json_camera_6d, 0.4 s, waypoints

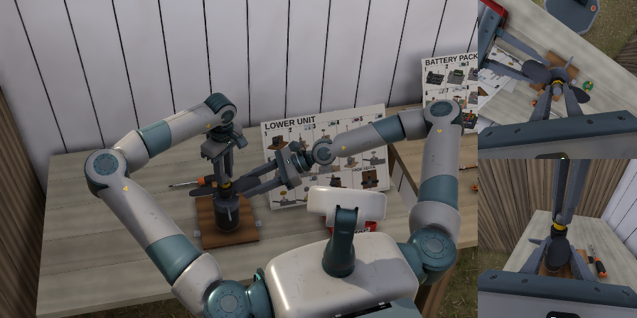R 22 84 1700, -88 41 23, -14 -69 71, 54. L -42 53 1656, 3 71 71, -63 56 -54, 27. Camera 2287, -3 -71 -70
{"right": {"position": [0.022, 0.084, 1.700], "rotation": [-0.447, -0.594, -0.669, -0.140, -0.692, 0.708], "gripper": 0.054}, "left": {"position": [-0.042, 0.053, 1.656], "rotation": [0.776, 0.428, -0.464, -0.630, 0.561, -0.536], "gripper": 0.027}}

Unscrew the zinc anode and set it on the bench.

{"right": {"position": [0.021, 0.084, 1.701], "rotation": [-0.443, -0.598, -0.668, -0.141, -0.689, 0.711], "gripper": 0.054}, "left": {"position": [-0.042, 0.050, 1.654], "rotation": [0.901, 0.286, -0.327, -0.433, 0.644, -0.631], "gripper": 0.000}}
